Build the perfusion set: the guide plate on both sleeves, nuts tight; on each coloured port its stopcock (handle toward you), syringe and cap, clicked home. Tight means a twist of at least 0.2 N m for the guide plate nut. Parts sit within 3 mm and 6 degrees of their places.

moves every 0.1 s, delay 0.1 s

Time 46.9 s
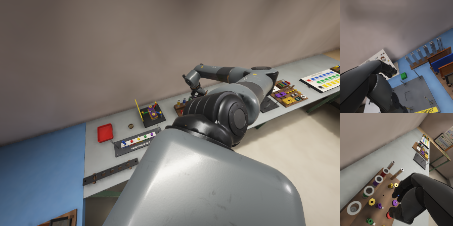C554 R547661402485599493591516538021t517528623i525566624m506565624r487540566e574566330 L395612170499600500582500557096t517513622i529394623m506393625r482393621e454505128 E435554

R500511501
hold
hold
hold
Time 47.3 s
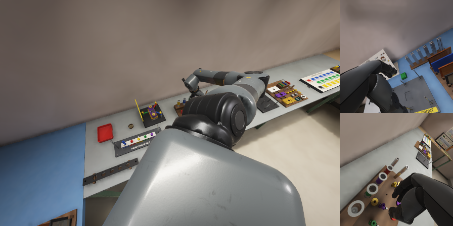C554 R547665403485599494591516538021t517528623i525566624m506565624r487540566e573568331 L395612170499600500582500557096t517513622i529394623m506393625r482393621e454505128 E435554

R500511500
R500522500500501500500
R500531500
R500535500
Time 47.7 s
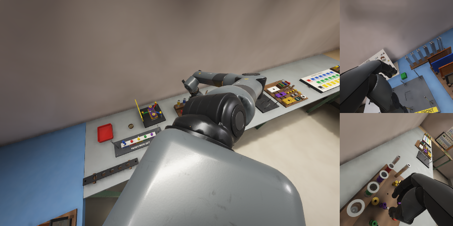C554 R547671403485599494591516537021t517528623i525566624m506565624r487540566e570573331 L395612170499600500582500557096t517513622i529394623m506393625r482393621e453505129 E435554

R500533500
R500526500
R500520499e491516499
R500515500e493513498
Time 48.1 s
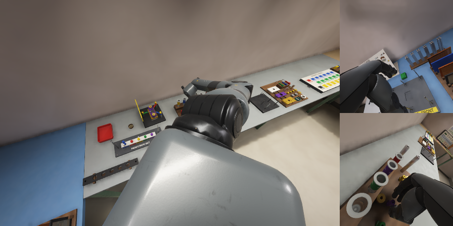C554 R547683403485599494591516537021t517528623i525566624m506565624r487540566e566580331 L395612170499600500582500557096t517513622i529394623m506393625r482393621e454505128 E435554

R500509500
hold
hold
hold
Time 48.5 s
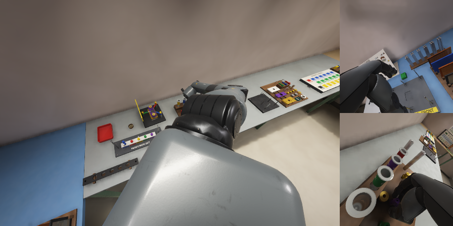C554 R547687403485599494591516537021t517528623i525566624m506565624r487540566e563583331 L395612170499600500582500557096t517513622i529394623m506393625r482393621e454505129 E435554

Rt500504500i500496500m500495500
hold
Ri500496500m500495500
Rt500503500i500496500m500495500
Rt500503500i500496500
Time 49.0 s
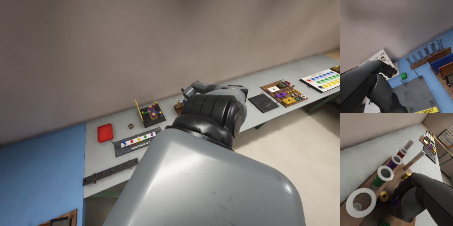C554 R547687403485599494591516537012t517532623i525561624m506559625r487540566e564583331 L395612170499600500582500557096t517513622i529394623m506393625r482393621e454505129 E435554

Rt500503500
Rt501507498i500497499m500496498
Rt503525490i499488495m500488493r500500498
Rt506538480i498480491m500481489r500500497
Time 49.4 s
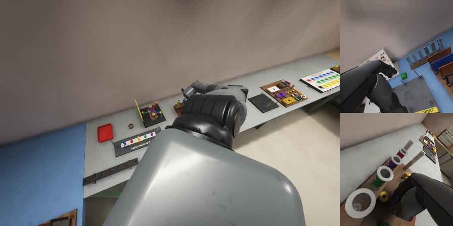C554 R547687403485599494591516537008t517534623i525560625m506557624r487540566e563583331 L395612170499600500582500557096t517513622i529394623m506393625r482393621e454505129 E435554

Rt506538479i498478490m500481489r500500497
R499494499t506537479i498475488m500480489r500500497
R498483499t505534481m500481489r500500497
R496470498t505531483i498476489m500482490r500500497
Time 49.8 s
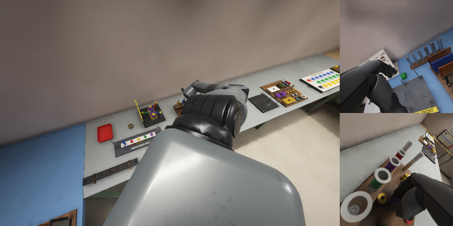C554 R547684403485599494591516537002t517539621i525560625m506555624r487540562e565581331 L395612169499600500582501557096t517513622i529394623m506393625r482393621e453505128 E435554

R494460495t504527487i498480492m500485492r500500497
R489454491t503523490i499482493m500487493e518470498
R481450486t503520491m500488493r500501498e516470497
R473451479t502517493i499483493m500490494r500501498e512470499
